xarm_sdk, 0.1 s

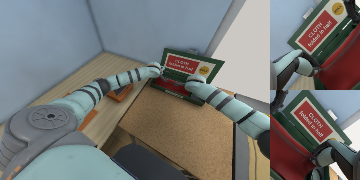R 649 -11 79, 23 0 -97, 97 -1 23, 0, tips 14 36 102, 17 48 104, 3 48 104. L 653 175 81, 23 0 -97, -97 1 -23, 0, tips 14 -35 103, 18 -45 105, 4 -44 105. Base. Camera 127 42 583, 51 36 -78, 51 -86 -6
right.set_servo_cartesian([648.9, -11.2, 79.5, 166.9, -0.1, 89.4])
right.set_gripper_position(0)
right.move_thumb(13.5, 36.1, 102.1)
right.move_index(17.4, 47.8, 104.4)
right.move_middle(3.4, 48.1, 104.4)
left.set_servo_cartesian([653.5, 175.5, 81.5, -166.5, 0.0, -90.8])
left.set_gripper_position(0)
left.move_thumb(13.6, -34.5, 103.5)
left.move_index(17.9, -45.1, 104.8)
left.move_middle(4.0, -43.6, 105.0)
base.move(0.0, 0.0, 0.0)

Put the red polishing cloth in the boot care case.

right.set_servo_cartesian([669.3, -11.3, 58.5, 162.8, 0.0, 89.4])
right.move_thumb(13.8, 39.5, 101.0)
right.move_index(17.4, 42.9, 102.8)
right.move_middle(3.8, 45.9, 103.2)
left.set_servo_cartesian([673.0, 175.2, 59.9, -162.4, -0.1, -90.8])
left.move_thumb(13.9, -42.0, 100.8)
left.move_index(17.0, -39.8, 102.5)
left.move_middle(4.1, -41.3, 103.7)
